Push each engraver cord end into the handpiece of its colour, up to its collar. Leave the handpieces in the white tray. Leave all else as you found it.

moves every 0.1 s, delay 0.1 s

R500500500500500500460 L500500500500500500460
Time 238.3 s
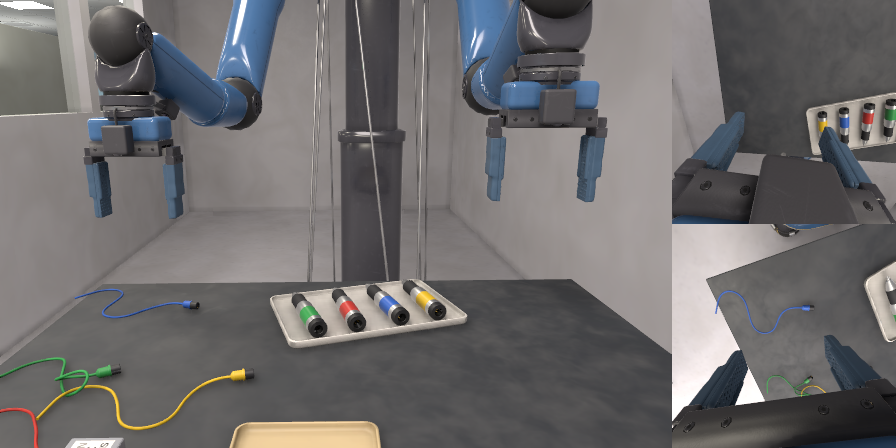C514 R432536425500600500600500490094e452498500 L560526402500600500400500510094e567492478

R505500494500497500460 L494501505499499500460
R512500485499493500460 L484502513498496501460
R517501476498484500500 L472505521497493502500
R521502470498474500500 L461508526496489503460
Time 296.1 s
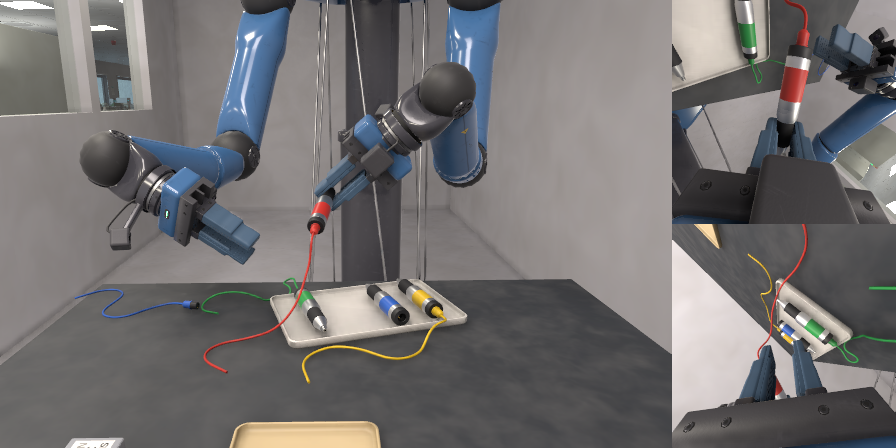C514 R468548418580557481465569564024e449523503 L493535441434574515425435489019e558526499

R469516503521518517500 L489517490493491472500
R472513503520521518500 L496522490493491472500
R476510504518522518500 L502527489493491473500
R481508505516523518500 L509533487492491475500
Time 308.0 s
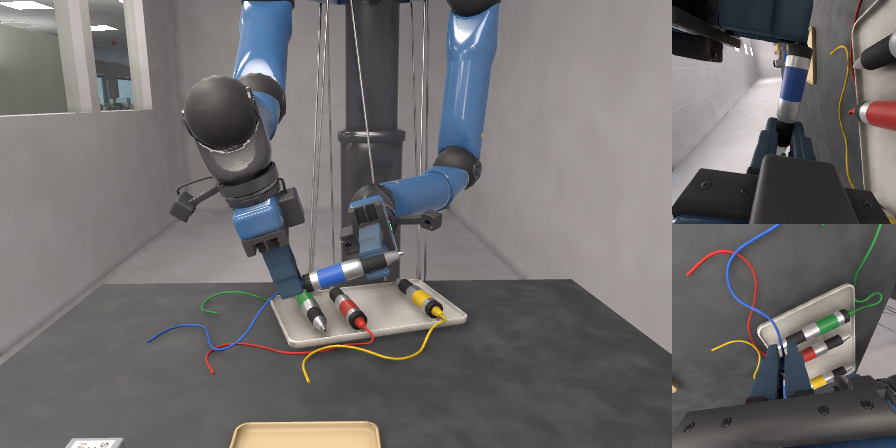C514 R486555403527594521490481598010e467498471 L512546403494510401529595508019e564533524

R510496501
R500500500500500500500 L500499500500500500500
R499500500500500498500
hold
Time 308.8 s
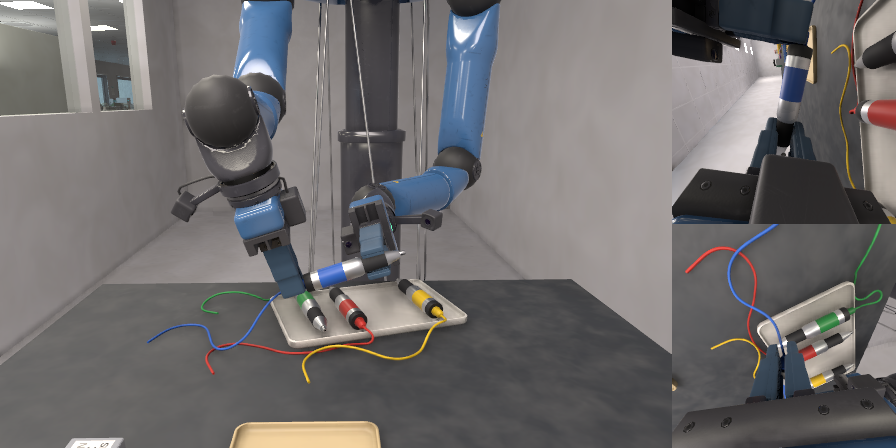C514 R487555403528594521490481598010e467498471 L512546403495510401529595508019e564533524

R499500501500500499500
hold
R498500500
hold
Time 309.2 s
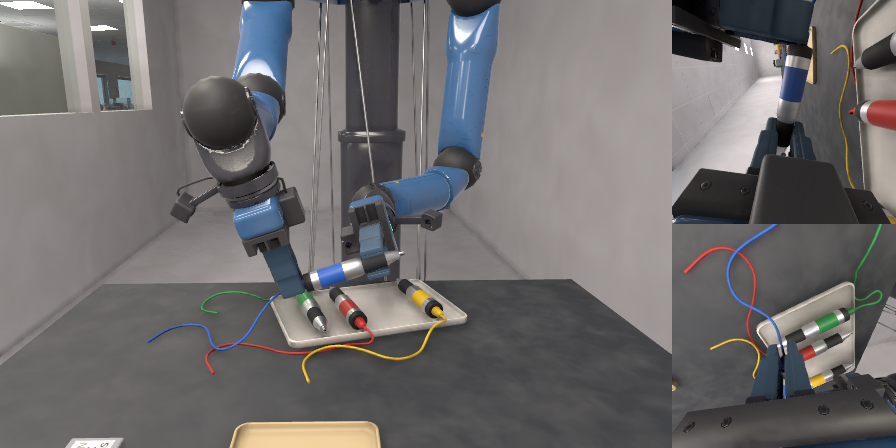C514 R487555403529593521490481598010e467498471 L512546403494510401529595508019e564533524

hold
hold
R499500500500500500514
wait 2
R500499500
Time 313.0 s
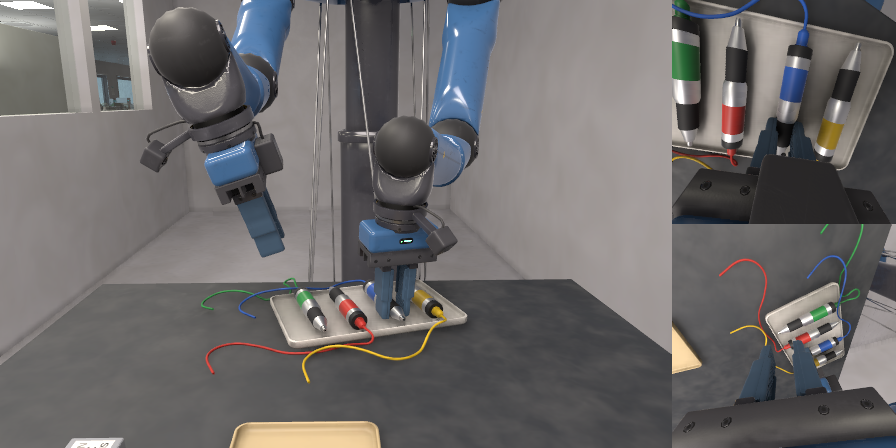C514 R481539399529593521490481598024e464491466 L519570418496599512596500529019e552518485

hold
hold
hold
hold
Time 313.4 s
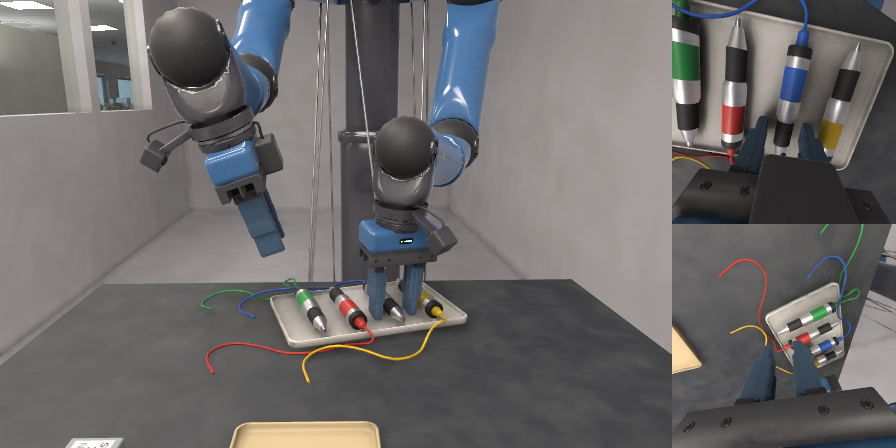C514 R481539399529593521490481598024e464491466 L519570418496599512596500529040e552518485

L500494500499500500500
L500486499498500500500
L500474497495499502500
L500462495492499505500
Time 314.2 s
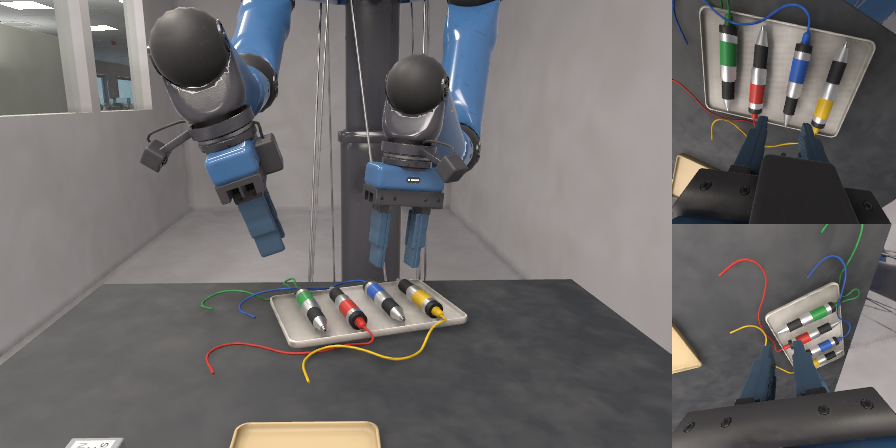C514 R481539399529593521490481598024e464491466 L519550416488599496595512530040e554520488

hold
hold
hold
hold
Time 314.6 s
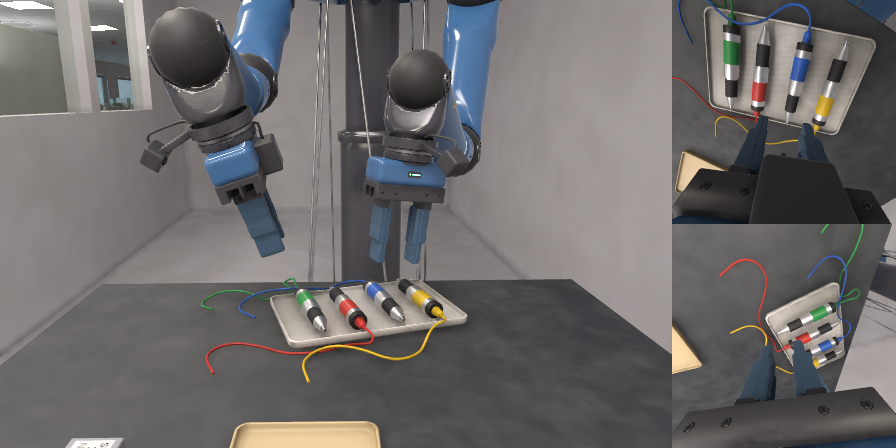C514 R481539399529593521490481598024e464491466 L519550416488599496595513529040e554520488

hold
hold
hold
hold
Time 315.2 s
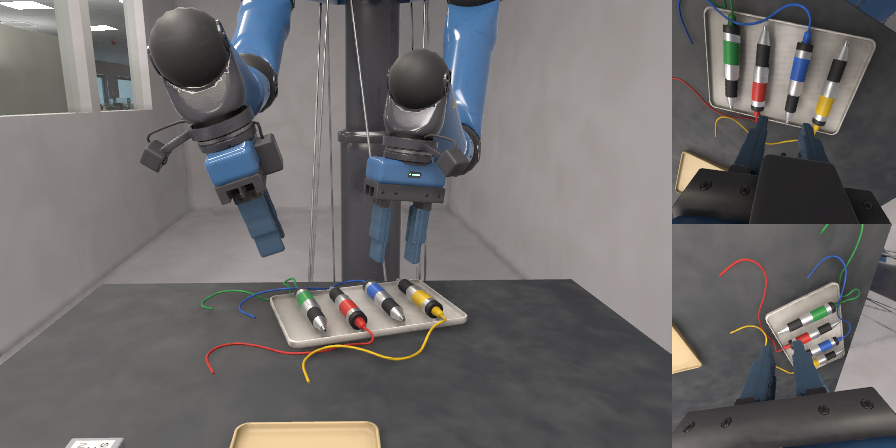C514 R481539399529593521490481598024e464491466 L519550416488599496595513529040e554520488

done
